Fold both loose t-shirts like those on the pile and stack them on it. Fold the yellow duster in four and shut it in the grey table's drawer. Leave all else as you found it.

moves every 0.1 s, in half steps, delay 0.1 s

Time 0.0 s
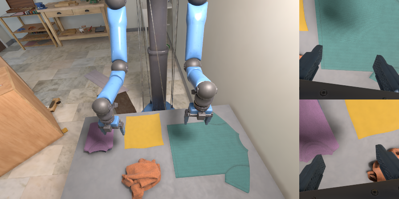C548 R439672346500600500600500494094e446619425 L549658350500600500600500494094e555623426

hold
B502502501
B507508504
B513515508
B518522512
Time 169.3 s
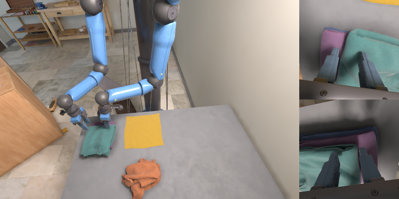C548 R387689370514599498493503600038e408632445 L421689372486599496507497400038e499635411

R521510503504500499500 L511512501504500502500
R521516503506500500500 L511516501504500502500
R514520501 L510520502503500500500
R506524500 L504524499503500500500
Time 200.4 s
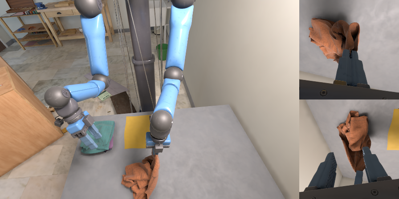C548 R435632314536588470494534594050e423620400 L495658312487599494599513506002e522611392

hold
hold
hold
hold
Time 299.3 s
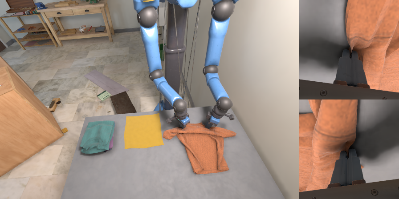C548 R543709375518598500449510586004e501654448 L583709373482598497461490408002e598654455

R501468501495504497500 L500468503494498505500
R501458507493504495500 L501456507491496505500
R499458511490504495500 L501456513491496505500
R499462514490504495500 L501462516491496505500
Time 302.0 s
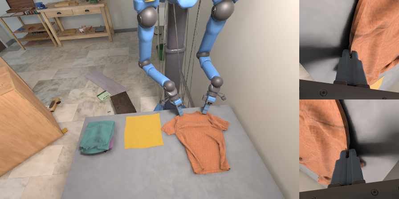C548 R543706397536582456471555579004e479654490 L583706399469582452480445419002e598652507

hold
hold
R501500501497502500500 L501500504497500500500
R503500506496502498500 L502500509496498501500
R502500511492502497500 L504500513493496504500
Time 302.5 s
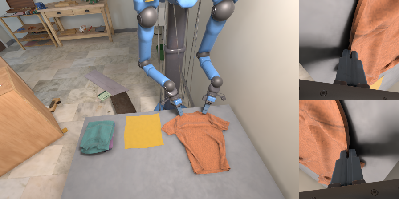C548 R543706397536581455472556578004e478654491 L583706400469581451481444420002e597652508

R502500514492504497500 L505500514491496502500
R502502514493504495500 L504500513493496501500
R501500510495502497500 L501500510494498503500
R500500506
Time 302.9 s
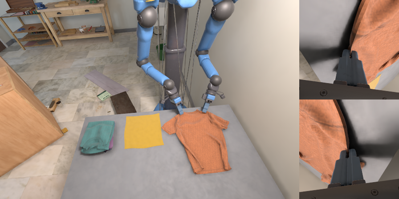C548 R543706400537578449475561575004e474653494 L584706402468578446484439422002e596650513

hold
hold
hold
hold
hold
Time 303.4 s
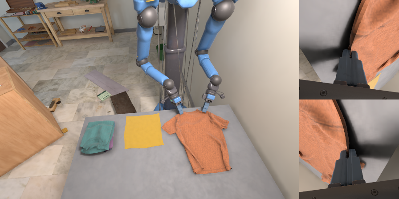C548 R543706400537578449475561575004e474653494 L584706402468577445484439422002e596650513

hold
R502494493500500500524 L499494493500500500526
R505490488 L498490489
R505492490 L498494491
L500498497
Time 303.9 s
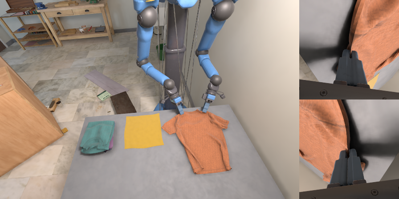C548 R544705398537578449475561575019e475653492 L583705401468577445484439422006e597650512

hold
R499500501
hold
hold
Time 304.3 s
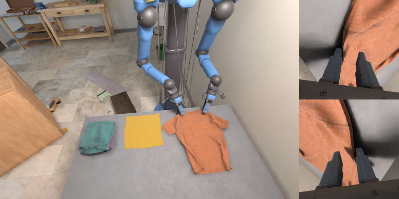C548 R544705398537578449475561575028e475653493 L583705401468577445484439422028e597650512

hold
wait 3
R497494505 L501494504
R494486508 L505486509
R491478514 L509478516
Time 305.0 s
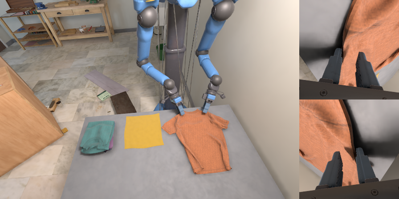C548 R543704399537578449475561575028e475653494 L584704402468578445484439422028e596650513

R489472518 L512474519
R488476516 L509476516
R491484511 L505482512
R497492505 L503490506
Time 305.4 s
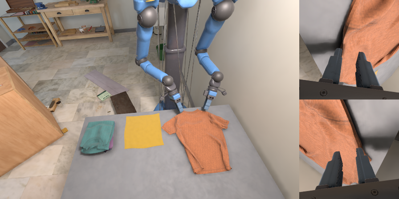C548 R541699402537578449475561575028e472651497 L586699405468577445484439423028e594648516

hold
L501500499
hold
R499498499500502500506 L500500500500498500506
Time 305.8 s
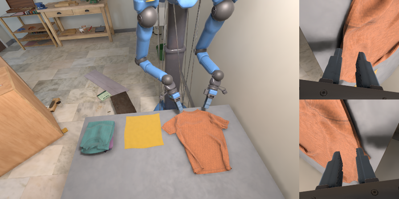C548 R541698403537578449475561575028e472651497 L586698405468577445484439422028e593648516

R499494496503508497500 L501496499503494500500
R497492494506514497500 L503492495507486502500
R495488488511522498500 L503488489511478503500
R494486484516528497500 L505486488514472506500
